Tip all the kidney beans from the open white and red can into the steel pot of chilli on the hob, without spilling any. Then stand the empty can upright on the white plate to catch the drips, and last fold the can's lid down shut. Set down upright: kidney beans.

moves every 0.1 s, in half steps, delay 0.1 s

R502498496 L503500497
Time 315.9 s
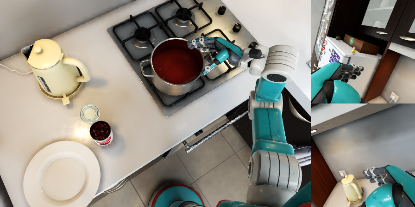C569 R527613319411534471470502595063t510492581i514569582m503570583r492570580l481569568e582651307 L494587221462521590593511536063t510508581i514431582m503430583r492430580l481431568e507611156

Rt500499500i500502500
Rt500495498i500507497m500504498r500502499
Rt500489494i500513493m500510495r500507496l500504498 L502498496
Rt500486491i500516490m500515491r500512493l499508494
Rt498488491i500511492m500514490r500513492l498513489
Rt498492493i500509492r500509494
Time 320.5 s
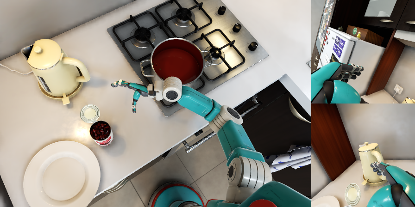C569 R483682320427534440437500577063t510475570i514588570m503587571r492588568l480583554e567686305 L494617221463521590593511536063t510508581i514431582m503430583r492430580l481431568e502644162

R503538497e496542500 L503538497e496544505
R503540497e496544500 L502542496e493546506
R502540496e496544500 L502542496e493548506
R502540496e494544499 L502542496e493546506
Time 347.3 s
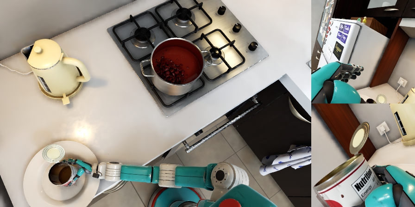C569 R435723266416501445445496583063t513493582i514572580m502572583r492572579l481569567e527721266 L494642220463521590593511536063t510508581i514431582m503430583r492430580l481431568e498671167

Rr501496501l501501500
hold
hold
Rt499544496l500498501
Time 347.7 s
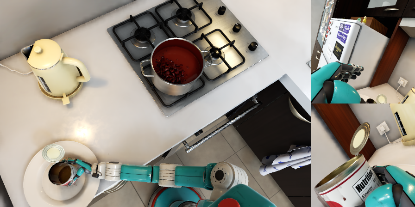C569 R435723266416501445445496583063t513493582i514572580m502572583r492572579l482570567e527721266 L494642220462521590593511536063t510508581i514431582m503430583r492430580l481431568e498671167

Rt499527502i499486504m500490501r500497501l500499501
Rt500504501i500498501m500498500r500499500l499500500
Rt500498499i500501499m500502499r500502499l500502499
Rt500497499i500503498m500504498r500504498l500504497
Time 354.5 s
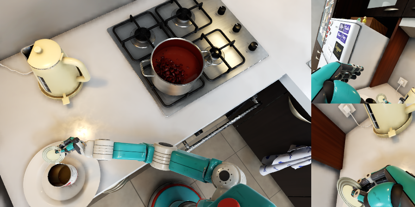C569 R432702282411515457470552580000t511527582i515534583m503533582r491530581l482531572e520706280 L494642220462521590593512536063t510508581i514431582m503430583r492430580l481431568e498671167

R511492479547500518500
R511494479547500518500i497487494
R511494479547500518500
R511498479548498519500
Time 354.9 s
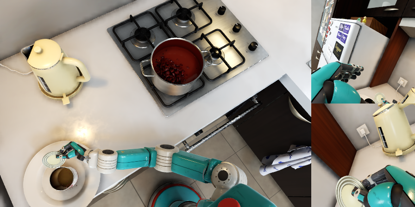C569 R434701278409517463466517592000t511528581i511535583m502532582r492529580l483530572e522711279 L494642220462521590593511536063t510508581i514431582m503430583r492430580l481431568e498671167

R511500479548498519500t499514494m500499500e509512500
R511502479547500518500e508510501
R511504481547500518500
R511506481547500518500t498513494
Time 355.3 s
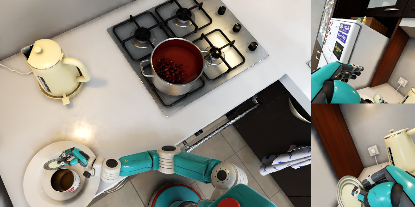C569 R436701274407517469465480592000t511528582i512535583m502532582r492528580l483530572e525714279 L494642220462521590593511536063t510508581i514431582m503430583r492430580l481431568e498671167

R511510481547500518500
R510512482548502519500t495511494i501485493m501498498
R509516484547502516500
R508516486542500514500t492509495i501485494m501496498r500498499e500498504
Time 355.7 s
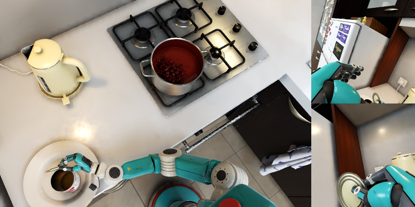C569 R437702270404514474471445578000t514531581i512536583m502533583r492529580l483530572e526718277 L494642220462521590593512536063t510508581i514431582m503430583r492430580l481431568e498671167

R507514490537498514500t492511495i499487494r501495497
R507510494529500513500t493513494i499490496m500496499l501499499
R506508496522500510500
R505504498511500505500t497517492i499494497m500499499l502498499
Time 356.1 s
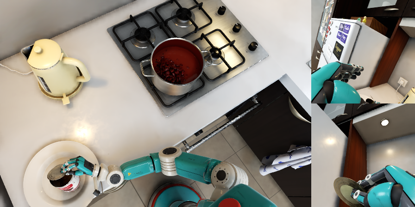C569 R438705267403511478478423559000t510526582i514532582m503532582r491531581l482531573e527717278 L494642220462521590593511536063t510508581i514431582m503430583r492430580l481431568e498671167

R504500500504500502500
Rt498516493i501492497r502494497
hold
hold
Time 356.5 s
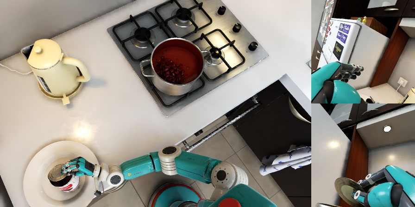C569 R439706267403510478479418554000t509526582i514533583m503533583r491532581l482531573e527717279 L494642220462521590593511536063t510508581i514431582m503430583r492430580l481431568e498671167

Ri499494497r502493496
hold
Rt498514494i499495498r501494497l502499499
Rt499507498i499498500m500499500r500497499l501499500
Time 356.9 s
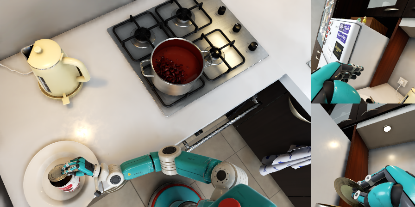C569 R439706267403510478479419554000t509526582i515532582m503533582r493531581l482531573e527717279 L494642220462521590593511536063t510508581i514431582m503430583r492430580l481431568e498671167

Rt500499500i500501500m500501500r499501500l500501500
Rt500498500i500503501m500503500r500503500l499502500
Rt500496500i500504501m500505500r499506501l500503500
Rt500490499i500513500m500510500r500513500l500514499
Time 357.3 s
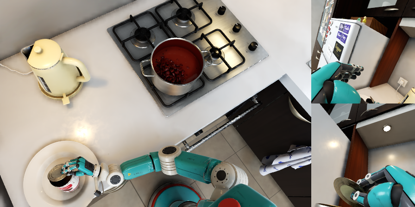C569 R438706267403510478479419555001t510523583i515534583m503535582r492533581l483531573e527717279 L494642220462521590593511536063t510508581i514431582m503430583r492430580l481431568e498671167

Ri500513500r500510499l500515499
Ri499510499r501507499l499512499
Rt500498500i499502499
Rt500501500l499502500
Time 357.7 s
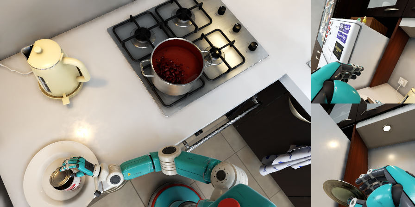C569 R438706267403510478479419555020t510515582i515546583m503543582r492544580l483544572e527717279 L494642220462521590593511536063t510508581i514431582m503430583r492430580l481431568e498671167

Rt500503500m500501500
R508498501
R515498505
R522496510
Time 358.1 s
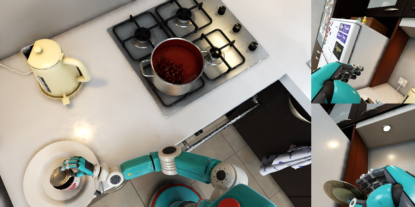C569 R439706267403510478479419555018t510516582i514545583m503544582r492545580l482546572e527717279 L494642220462521590593511536063t510508581i514431582m503430583r492430580l481431568e498671167

R526494511
R526490516502502490500
R527486518503502479500
R520476520506500472500
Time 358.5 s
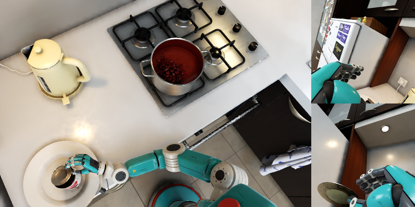C569 R443705269403513479477419555018t510517582i514544583m503545582r492545580l482546572e531720282 L494642220463521590593511536063t510508581i514431582m503430583r492430580l481431568e498671167

R510468517508498471500
R495468511507498468500
R483474504508500466500
R475480498508500466500
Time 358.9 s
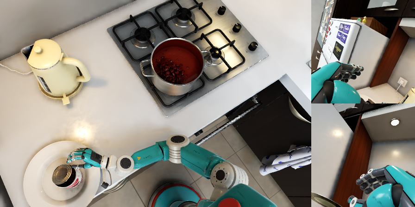C569 R445700273408534479461423551018t510517582i514544583m503545582r492545580l482546572e532715290 L494642220463521590593512536063t510508581i514431582m503430583r492430580l481431568e498671167

R471484492507500468500
R471490487506500472500
R472496483504500476500
R477502479504500482500
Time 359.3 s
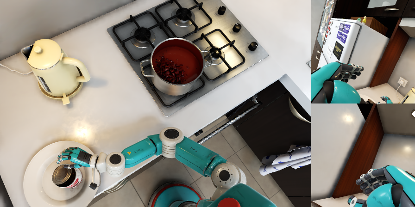C569 R438698272418555482444432547018t510517582i514544583m503545582r492545580l482546572e525704291 L494642220462521590593511536063t510508581i514431582m503430583r492430580l481431568e498671167

R482510477
R489518480
R498522484
R505524489
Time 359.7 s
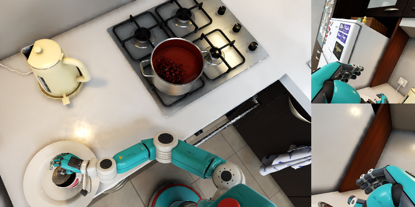C569 R434700267423562483438436546018t510517582i514544583m503545582r492545580l482546572e520702286 L494642220462521590593511536063t510508581i514431582m503430583r492430580l481431568e498671167

R508526492
R506524496
R505520498
R504514500
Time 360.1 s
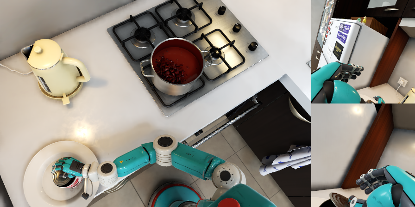C569 R434706265423561483439436546017t510517582i514544583m503545582r492545580l482546572e521706284 L494642220462521590593512536063t510508581i514431582m503430583r492430580l481431568e498671167

R504512502
R502510501
R502506501
R502504501t499498501
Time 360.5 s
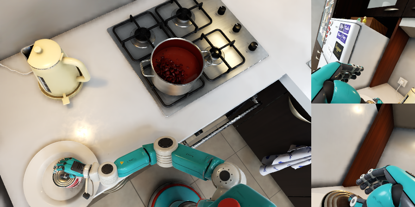C569 R434709266423561483439436546015t510519581i514544583m503545582r492545580l482546572e522707284 L494642220462521590593512536063t510508581i514431582m503430583r492430580l481431568e498671167

Rt499496501
R502502501
Rt498494501
Rt497491501i500503500m500502500r500503500l500503500
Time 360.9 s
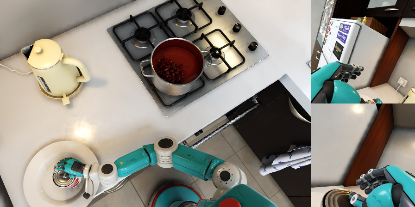C569 R434709266423561483439436546014t512521581i514544583m503545582r492545580l482546572e521707284 L494642220463521590593511536063t510508581i514431582m503430583r492430580l481431568e498671167

R507488499t497476500i500514500m500514500r500513500l500513500
R512468499t497461496i500525499m500526500r500524500l499521496e497484512
R524448500t498458491i500523498m500522500r500524498l499520494e500478524
R537438501t498467488i500515497m500516498r500516498l500512494e505478528
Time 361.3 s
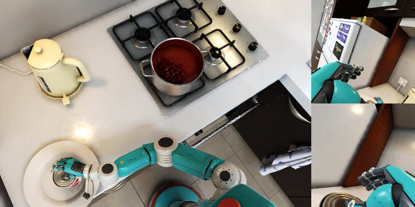C569 R435706265423562483439436546040t511507583i514557583m503557583r492556581l481558572e521706285 L494642220462521590593511536063t510508581i514431582m503430583r492430580l481431568e498671167

R553436499t500490495i500506498r500507498l500506496e512482532
R564438498t500503501e518484534
R569448497t501510505m500501500l500503498e519488532
R563462497e518490528
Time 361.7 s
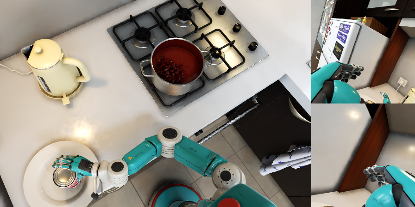C569 R444693265423561483439436546063t509480575i514572581m503572581r492572579l481569568e524702292 L494642220463521590593511536063t510508581i514431582m503430583r492430580l481431568e498671167

R551474498
R540482498
R527490499t500501500
hold
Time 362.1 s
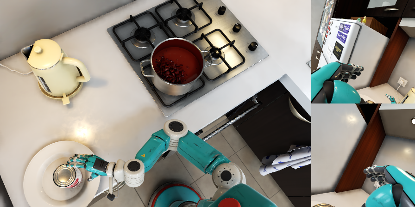C569 R456687265423561483439436546063t510489580i514572581m503573582r492572579l482571566e528700298 L494642220463521590593512536063t510508581i514431582m503430583r492430580l481431568e498671167

hold
hold
hold
R503498499
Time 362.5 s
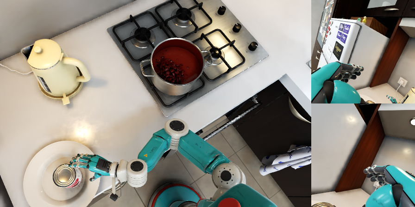C569 R457687265423561483439436546063t510490580i514572581m503573582r492572579l482571566e529700298 L494642220462521590593511536063t510508581i514431582m503430583r492430580l481431568e498671167

hold
hold
hold
hold
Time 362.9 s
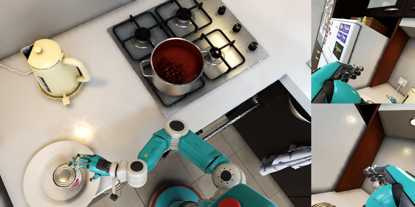C569 R457687265423561483439436546063t510490580i514572581m503573582r492572579l482571566e528700298 L494642220462521590593512536063t510508581i514431582m503430583r492430580l481431568e498671167

hold
hold
hold
hold
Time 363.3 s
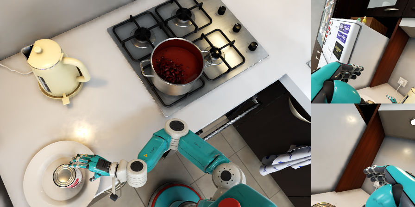C569 R456687265423561483439436546063t510490580i514572581m503573582r492572579l482571566e528700298 L494642220462521590593511536063t510508581i514431582m503430583r492430580l481431568e498671167

hold
hold
hold
hold
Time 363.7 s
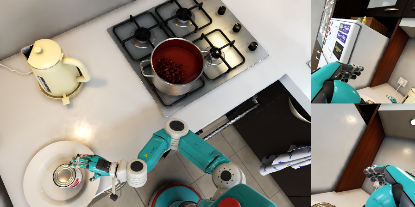C569 R456687265423561483439436546063t510490580i514572581m503573582r492572579l482571566e528700298 L494642220462521590593511536063t510508581i514431582m503430583r492430580l481431568e498671167

done
